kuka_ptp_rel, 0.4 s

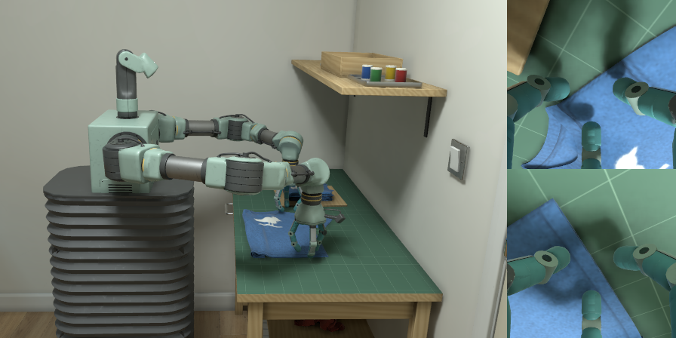R joints 93 32 -103 80 -114 95 -14, 579 -206 28, 0 0 -100, -85 -53 0, 42, tips 0 -29 147, 25 15 147, -25 15 147. L joints 86 29 -90 82 -128 106 -8, 569 159 28, 1 0 -100, 88 -47 1, 42, tips 0 29 147, 25 -15 147, -25 -15 147. Torso joints 257. Base. Camera 301 -1573 672, 7 96 -28, 100 -7 3

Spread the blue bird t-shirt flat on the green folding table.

R: PTP_REL {A1 0.01, A2 0.00, A3 0.02, A4 -0.19, A5 0.21, A6 0.09, A7 -0.26}
R: GRIP(42.4)
L: PTP_REL {A1 -0.29, A2 -0.03, A3 0.55, A4 -0.11, A5 -0.55, A6 0.51, A7 -0.35}
L: GRIP(42.2)
SET_torso({t1 -3.8})
